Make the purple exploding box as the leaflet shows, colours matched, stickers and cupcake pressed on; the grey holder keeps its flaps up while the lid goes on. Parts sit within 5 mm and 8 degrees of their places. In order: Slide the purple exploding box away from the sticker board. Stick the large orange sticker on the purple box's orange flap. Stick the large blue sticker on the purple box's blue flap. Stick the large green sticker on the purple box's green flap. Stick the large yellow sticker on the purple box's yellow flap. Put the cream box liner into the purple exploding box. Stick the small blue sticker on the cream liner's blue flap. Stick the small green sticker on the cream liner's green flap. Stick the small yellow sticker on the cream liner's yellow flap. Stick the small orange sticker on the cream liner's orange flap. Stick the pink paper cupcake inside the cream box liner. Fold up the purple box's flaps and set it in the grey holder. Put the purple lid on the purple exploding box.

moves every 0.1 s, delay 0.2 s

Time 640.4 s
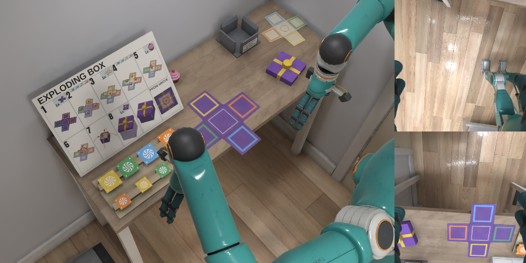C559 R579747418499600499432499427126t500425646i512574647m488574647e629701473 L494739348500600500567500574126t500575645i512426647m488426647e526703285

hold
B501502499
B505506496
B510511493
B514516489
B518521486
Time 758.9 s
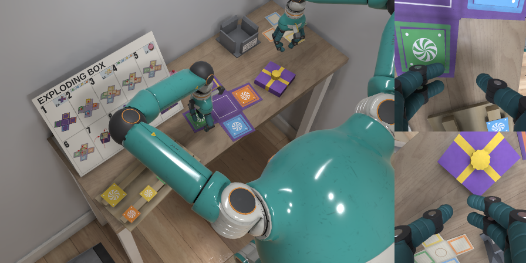C559 R575779507500600499401500485016t500483645i512516646m488516646e640702473 L501798436502600496553495415034t500526645i512475646m488475646e455719381

L463500464506495504500t500496499i500504499m500504499e481494447
L463501463506495504500t500503502i500498501m500498501e484496444
L463501462505495505500
L463501463505495505500t500503501m500498501
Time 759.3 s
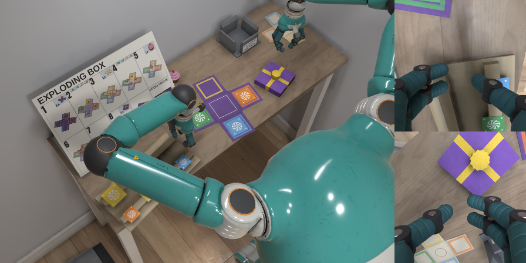C559 R575779507500600499401500485016t500483645i512516646m488516646e640702473 L485797420496600506560507420026t500521644i512479646m488479646e445716359

L463501463505495504500
L463500463505495505500
L463500463505494505500
L463501463505494505500
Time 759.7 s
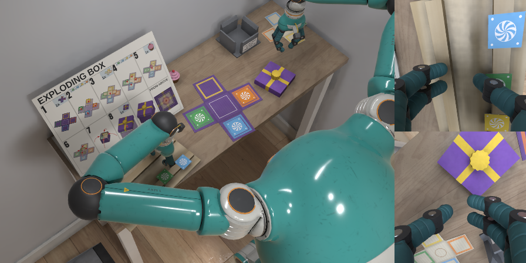C559 R575779506500600499401500485016t500483645i512516646m488516646e640702473 L468797403488598514565518426030t500524645i512477647m488477647e442715332

L464501463505495505500
L465501464505496505500
L467501467504496505500
L473503473503496504500e518499468
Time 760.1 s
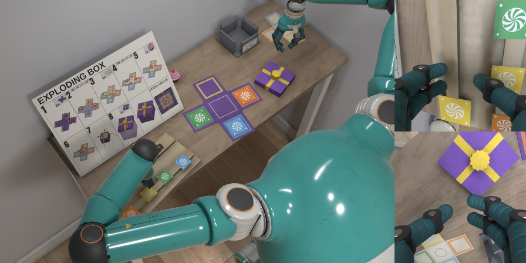C559 R575779506500600500401500485016t500483645i512516646m488516646e640702473 L452797386479596520569529433030t500524645i512477647m488477647e448715307

L480504480503497503500
L489502489
L496501496500499500500
hold
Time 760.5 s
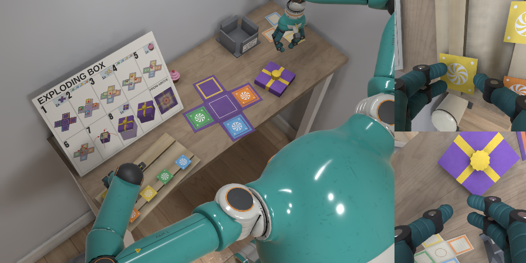C559 R575779506500600499401500485016t500483645i512516646m488516646e640702473 L439798374472593525570537439030t500524645i512477647m488477647e456714292

hold
hold
hold
L501506499500501500500
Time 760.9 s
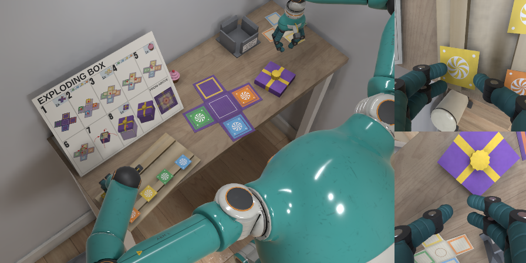C559 R575779506500600500401500485016t500483645i512516646m488516646e640702473 L438798373472593524570537440030t500524645i512477647m488477647e457714291

L502511499
L501512499500501500500
L500511500
L499507501
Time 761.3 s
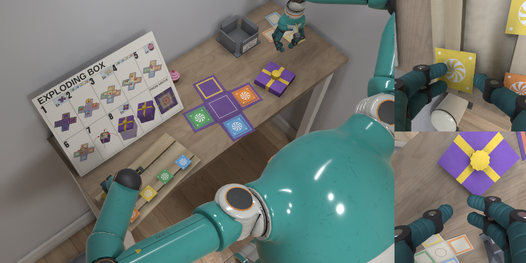C559 R575779506500600500401500485016t500483645i512516646m488516646e640702473 L439801373472593525570537439030t500524645i512477647m488477647e456714292

L499503501
L498501501
L498500502
L498498502
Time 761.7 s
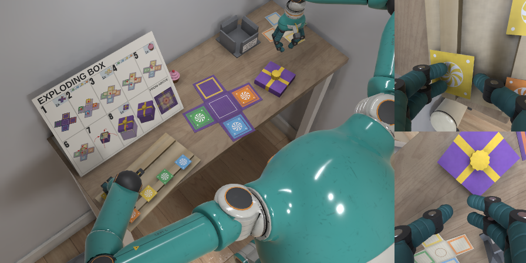C559 R575779506500600500401500485016t500483645i512516646m488516646e640702473 L439804373472593525569537438030t500524645i512477647m488477647e455714293

L498496501
L498495501
L498495502
L498497502
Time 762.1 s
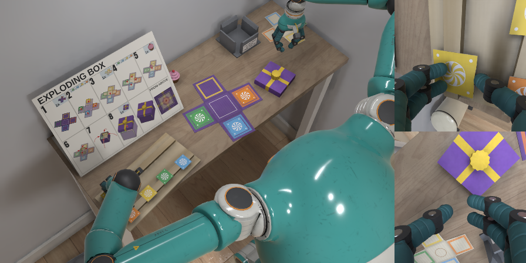C559 R575779506500600500401500485016t500483645i512516646m488516646e640702473 L438803374472593525569537438031t500525645i512477647m488477647e455714293

L498498502
L498498502
hold
hold
